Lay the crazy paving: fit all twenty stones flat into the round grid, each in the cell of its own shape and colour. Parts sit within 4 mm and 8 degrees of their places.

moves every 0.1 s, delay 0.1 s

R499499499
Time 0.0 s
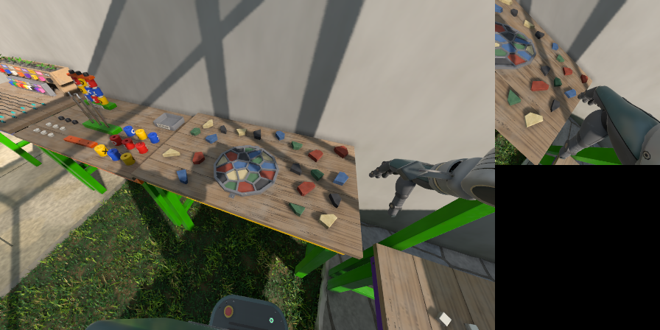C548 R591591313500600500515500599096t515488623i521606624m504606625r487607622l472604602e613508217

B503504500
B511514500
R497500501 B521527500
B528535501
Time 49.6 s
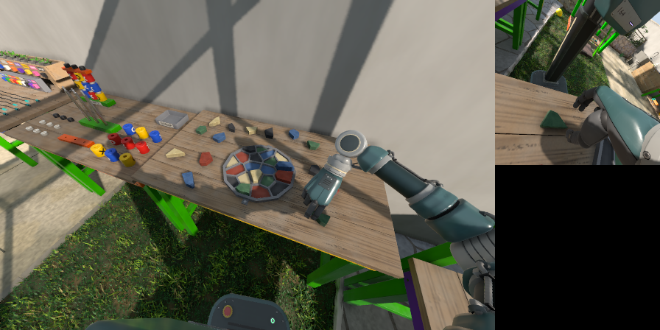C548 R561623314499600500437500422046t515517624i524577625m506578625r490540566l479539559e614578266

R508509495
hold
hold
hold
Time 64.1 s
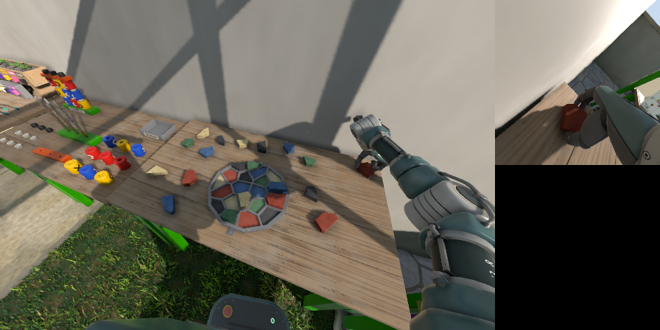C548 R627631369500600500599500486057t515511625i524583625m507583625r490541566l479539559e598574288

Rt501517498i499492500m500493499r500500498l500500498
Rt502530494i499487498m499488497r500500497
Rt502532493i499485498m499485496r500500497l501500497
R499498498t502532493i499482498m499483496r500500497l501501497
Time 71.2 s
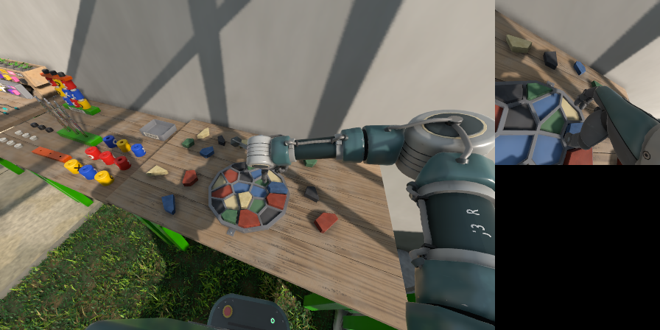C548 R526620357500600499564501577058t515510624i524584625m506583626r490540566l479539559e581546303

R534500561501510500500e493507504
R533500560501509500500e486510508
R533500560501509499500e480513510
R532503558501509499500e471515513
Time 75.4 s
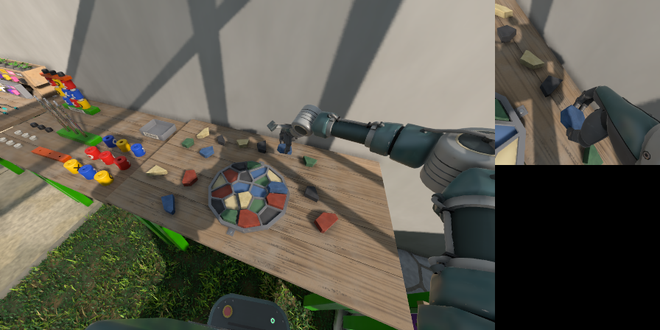C548 R539617383501600500479500598040t516520624i524575625m506575625r490543556l478542551e595550294

R484499477500458501500t502523494m500489497e510513493
R484500476500459501500e506516495
R484499477500459501500t502523494e501518499
R484500477499458500500
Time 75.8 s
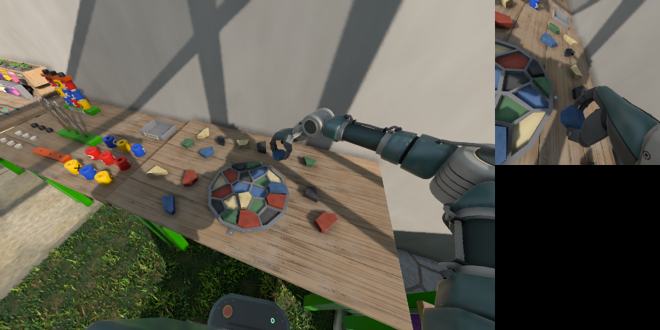C548 R533618374500600500428500569040t516520624i524575625m507575625r490543556l478542551e598557292

R483499477499458500500
R483499476499458501500
R484499476500458501500e484511511
R484500477500458500500e478507516
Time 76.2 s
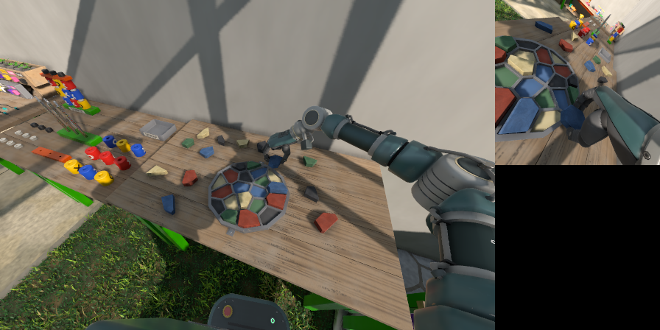C548 R527618364500600500401500516040t516520624i524575625m507575625r490543556l478542551e593562295

R484499477500458500500e475503518
R483499476499458500500
R484499476499458500500t501522495
R484500477500458500500
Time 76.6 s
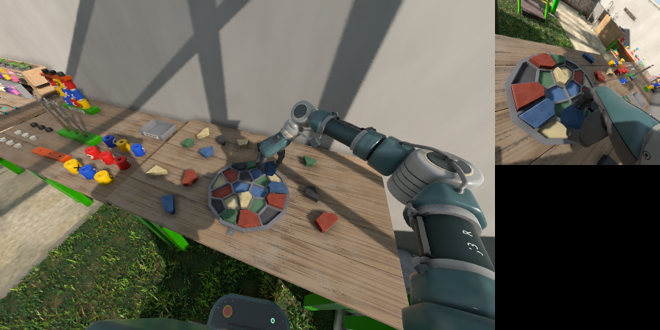C548 R521617355499600500410500457040t516520624i524575625m507575625r490543556l478542551e583563301

R485500477500459499500e471498515
R485502477500459499500e471496514
R485504477500460499500t502521495i499490498m499490497
R487507480499465500500
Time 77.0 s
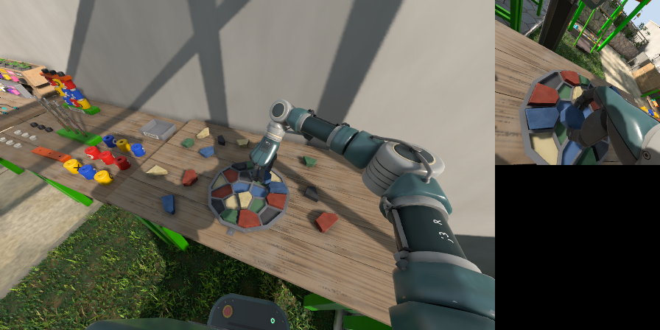C548 R515618345500600500450500413040t515520624i524574625m507575625r490543556l478542551e573563307

R489509484499472500500t502520495
R493509490500482500500
R496507494500491500500
R498503497t502522495i499489498
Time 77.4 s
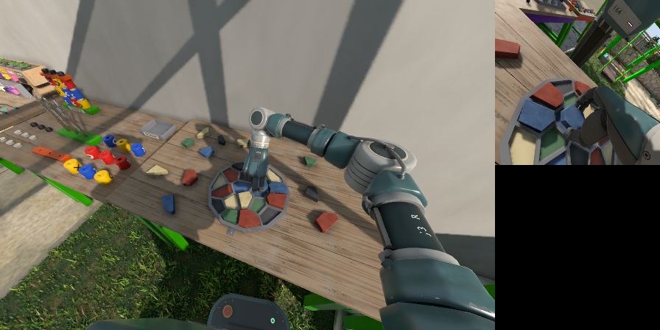C548 R512621340500600500483500401040t516520624i524575625m506575625r490543556l478542551e567565308

hold
Rt501523494m500489497
hold
R499500499
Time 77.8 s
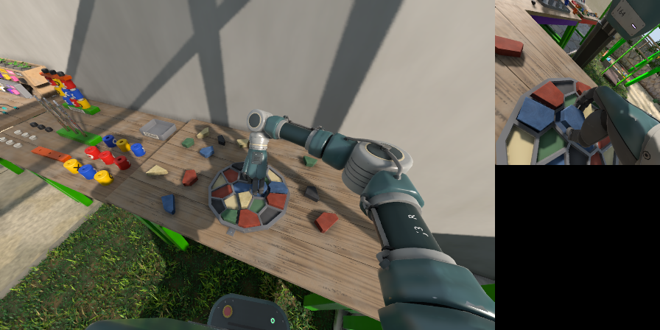C548 R511622339499600500485499401040t516520624i524574625m506575625r490543556l478542551e567565308

R500503499501499499500
R500506498
R500509498
R500510499
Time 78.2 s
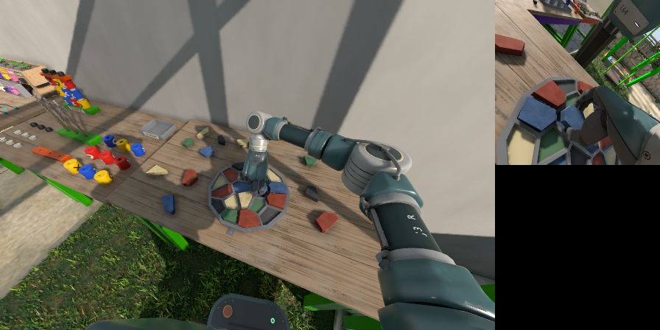C548 R512625339500600500485500401040t515520624i524574625m506575625r490543556l478542551e567566308

R500510499t502522495m500490497e498501500
R499509499t501517497i499492499m500492498e496502501
R498506499t500506499i500497499m500497499
R498504499t500501500i500500499m499500500
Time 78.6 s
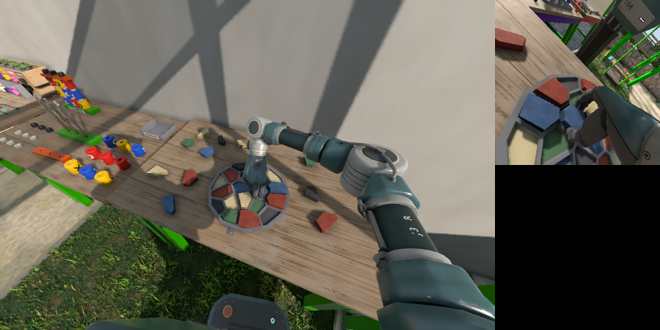C548 R512629339500600500485500401041t515519624i524575625m507575625r490543556l478542551e566568308

R499501499t500501500i500499500
Ri500499500m500499500
Rt500506499r500498510l501497508
Rt500511498i499497500m500496499r500498508l501497507
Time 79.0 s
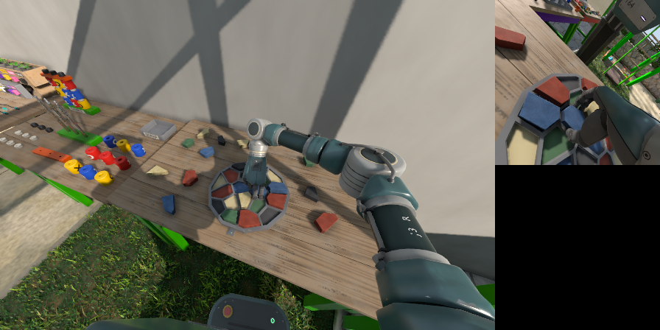C548 R512629339500600500485500401043t516518625i524576625m506576625r490542558l478541553e566568308

Rr500500502l500500502
Rt500502500i500499500m500499500r500500498l500500497
Rt500498500i501500500m500501500r500501494l500502495
R499495499t500497500i501501500r500501495
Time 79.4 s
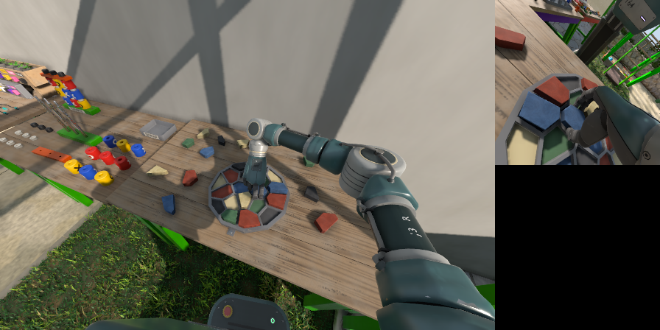C548 R512629339500600500485500401043t516518624i524576625m506576625r490541560l478540554e566568308

R499489499t500497500i500502500m500502500r500502497l500502498
R499480500t500497500i500503500m500503500r500501499
R499475500t500497500m500502500r500499502l500499501
R499475499r500498503l500498504
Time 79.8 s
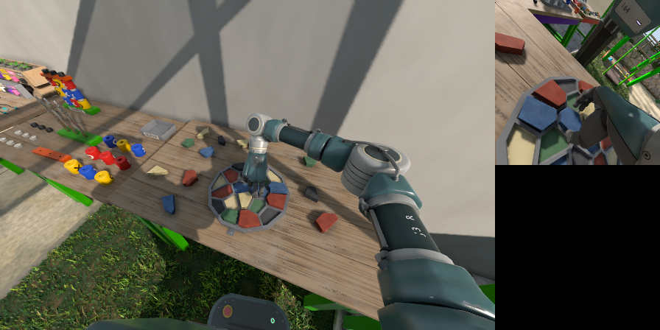C548 R512622339500600500485500401049t516515624i524579625m506579625r490542557l478542552e567565308

R499480499r500497504l501498505
R499488499r500499506e500491501
Rl501499504
Rl500500502
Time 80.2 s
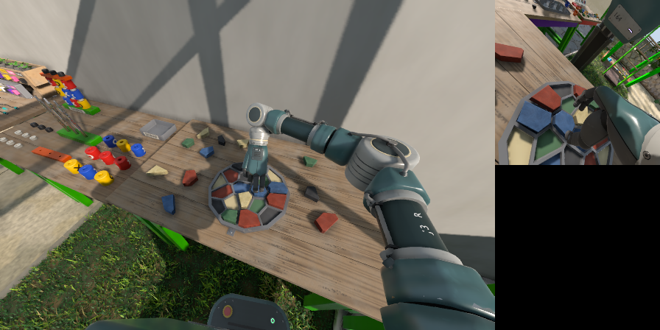C548 R512616339500600500485500401050t515514624i524579625m506579625r490540564l479539558e568561308

Rr500500502l500500502
hold
B500505498
B502513494
B504523488
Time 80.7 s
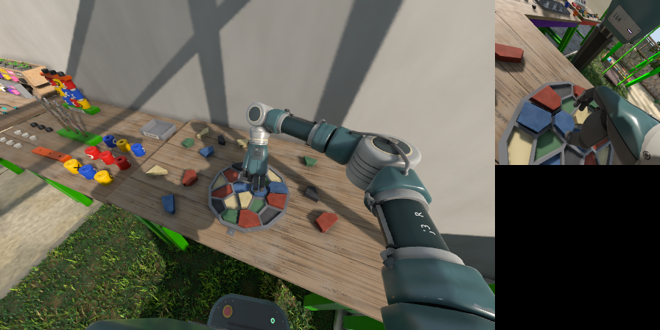C548 R511616339500600500485500401050t516514624i524579625m506579625r490540566l479539559e566561309

B506532484
B507540480
B508547477
B510554473
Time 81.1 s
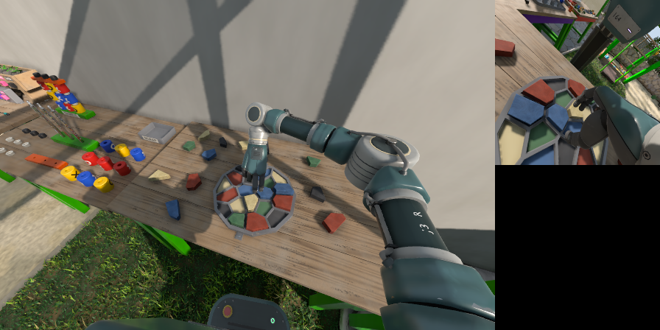C548 R511617339500600500485500401050t516514624i524579625m506579625r490540566l479539560e565561309

B511560470
B512564467
B513567466
B514569465
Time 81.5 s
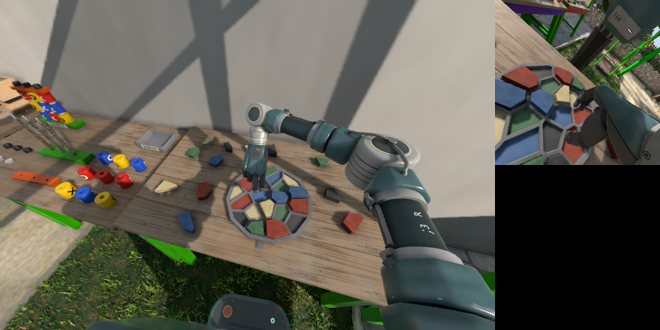C548 R511616339500600500485500401050t516514624i524579625m506579625r490540566l479539560e565561309

B514570464
B514570464
B513568465
B512565467
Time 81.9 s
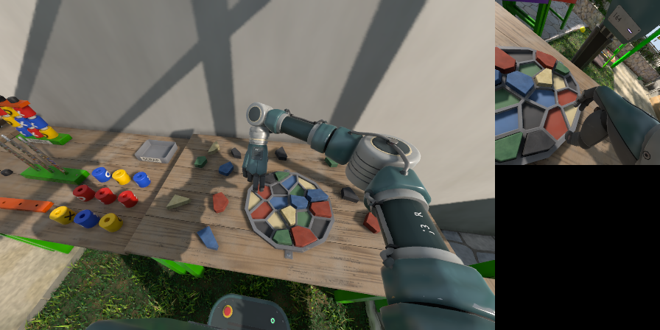C548 R512616339500600500485500401050t516514624i524579625m506579625r490540566l479539560e566561309

B511561469
B510556472
B509550475
B508543479
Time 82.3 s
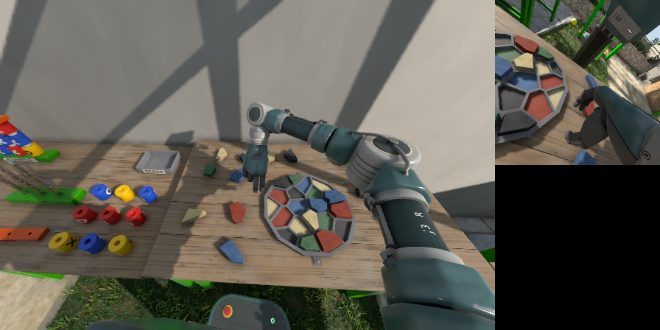C548 R512616339500600500485500401050t516514624i524579625m506579625r490540566l479539560e567561309

B507535482
B505526487
B503517491
B501508496
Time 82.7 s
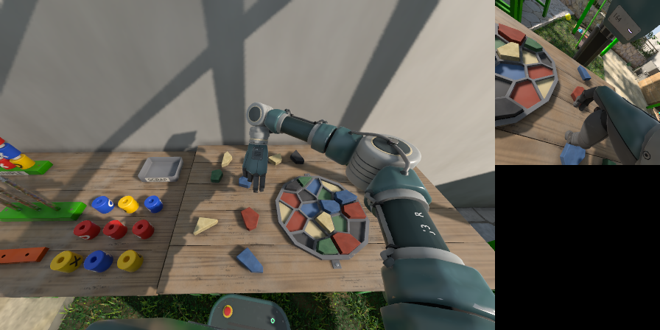C548 R512617339500600500485500401050t516514624i524579625m506579625r490540566l479539560e568561308

hold
hold
hold
hold
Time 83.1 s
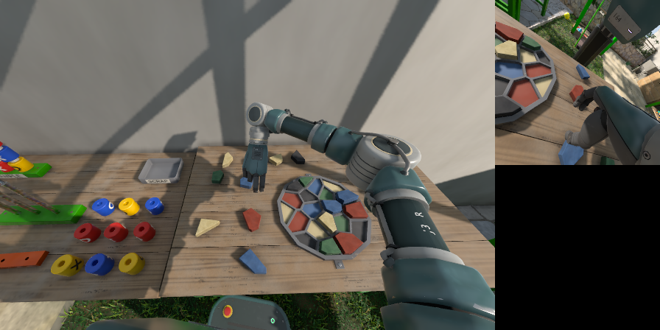C548 R512616339500600500485500401050t516514624i524579625m506579625r490540566l479539560e568561308

hold
R497500501500502500500t500502500i499499500m500499500
R495500504500506500500t500508500i499496500m500497500r500501499l500500499
R489499512500515500500t500504500i500498500m500499500r500501500l501500500
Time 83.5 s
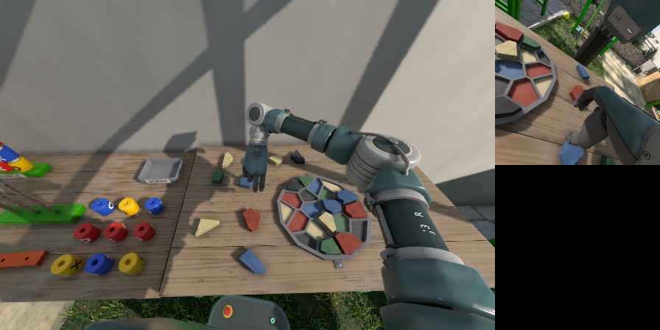C548 R511617340500600500483500401049t516515624i524578625m506579625r490540566l479539559e567561309

R483499520500524500500t499500500i501500500r500500501
R476500527500532500500i500501500l500500501
R472500532500538500500i500501500e484503503
R470500535501542500500e485500504
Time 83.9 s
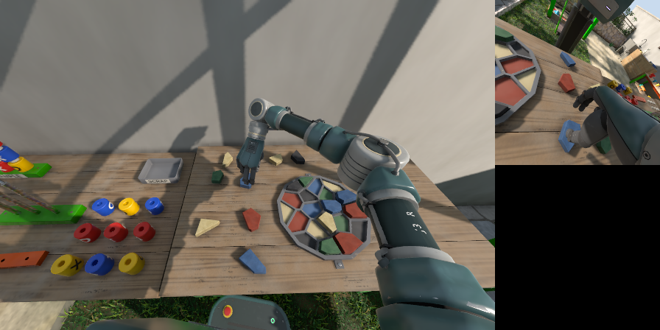C548 R504617349500600499448500414046t515517624i524577625m506578625r490540566l479539560e561563310

R470499536501543500500t500499500e487499503
R470499536501543500500e489499502
R470499536501543500500
R470501536502543500500
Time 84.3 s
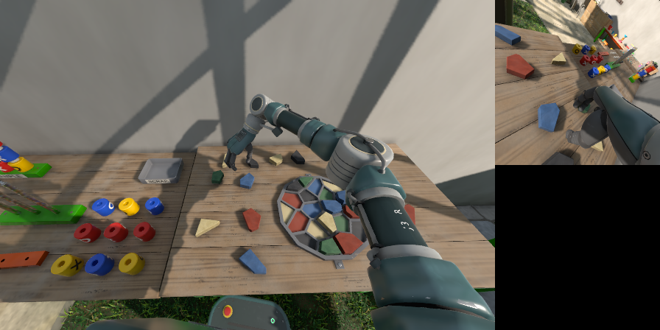C548 R492616364500600499408500460047t515516624i524578625m506578625r490540566l479539560e556562311

R470504535502542500500
R474511530501536500500
R479517524501529500500
R486518515502519500500e487504501
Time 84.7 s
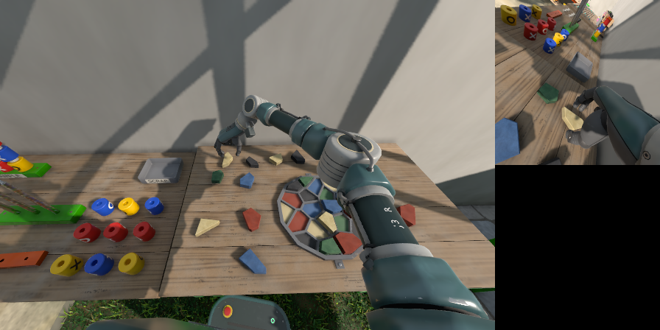C548 R481619378500600499401500514047t515516624i524578625m506578625r490540566l479539560e550563312

R492514508502510500500
R497508502501504500500
hold
R500500499
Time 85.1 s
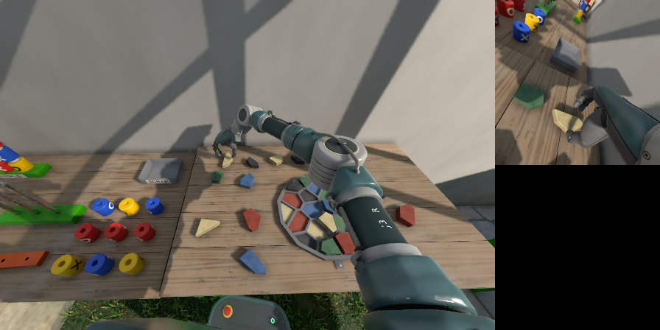C548 R478625382500600499404500528047t515516624i524578625m506578625r490540566l479539560e548565312

hold
R500500499
R500504497
R501508497501499500500t500502500i500498500m500498500
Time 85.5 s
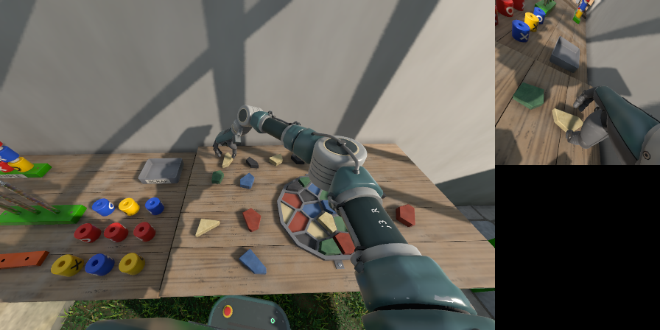C548 R478626381500600500404500528047t515516624i524578625m506578625r490540566l479539560e548565312

R501510497t501506500r500500499l500500499
R500509498t500502500
R499507499t500505500i500498500m500498500
R499505499t501511498i499493499m500494499r500501498l501500498
